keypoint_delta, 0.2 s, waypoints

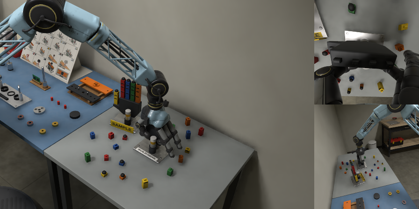R 55 949 1065, 3 100 -2, 83 -4 -55, 36, tips 0 -31 157, 30 108 169, 0 29 160, -30 107 170. Base. Camera 1022, 4 58 81, 100 -7 0

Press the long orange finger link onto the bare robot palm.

R500500500497500502504500497t500500501i500514490m500500500r500514489 B500500500
